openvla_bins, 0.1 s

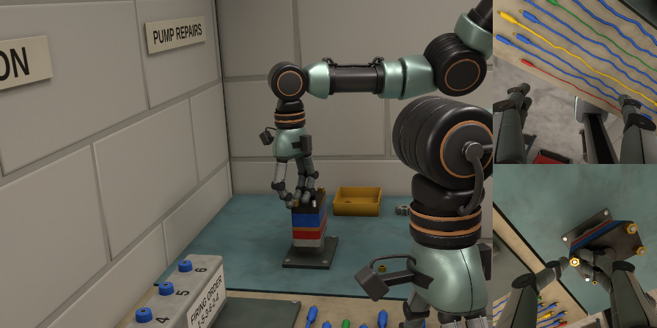R 98 68 1181, 9 96 26, 70 -25 67, 16, tips 0 -17 145, 12 16 147, -12 16 146. L 187 206 559, 8 96 26, -18 -24 95, 126, tips 0 75 145, 12 -74 147, -12 -74 147. Base. Camera 521, -8 -96 -26

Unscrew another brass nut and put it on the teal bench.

128 128 128 127 122 129 19 128 132 128 128 124 128 128 125 128 128 128 128 128 128 128 255 128 128 128 128 128 128 128 128 128 128 128 128
